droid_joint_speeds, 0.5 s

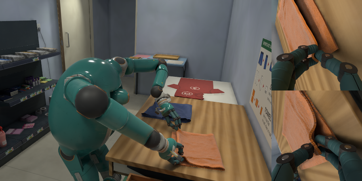R joints 106 78 -121 119 1 -5 -91, 493 -159 893, 45 61 -65, -40 -52 -76, 0, tips 0 -4 146, 12 5 147, -12 5 146. L joints 80 69 -86 137 20 -50 77, 449 87 899, 61 -45 -65, -52 39 -76, 0, tips 0 6 146, 12 -5 147, -12 -3 145. Torso joints 459. Base. Camera 526 -999 1476, -26 91 -33, 96 29 3

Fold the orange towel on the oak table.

[-0.03, 0.01, 0.01, 0.02, -0.01, -0.02, -0.01, 1.00, 0.000, 0.000, 0.000, 0.000, 0.000, 0.000, 0.000, 0.000, 0.000, -0.02, -0.01, 0.00, 0.01, -0.02, -0.02, 0.01, 1.00, 0.000, 0.000, 0.000, 0.000, 0.000, 0.000, 0.000, 0.000, 0.000, 0.001, 0.000, 0.000, 0.000]
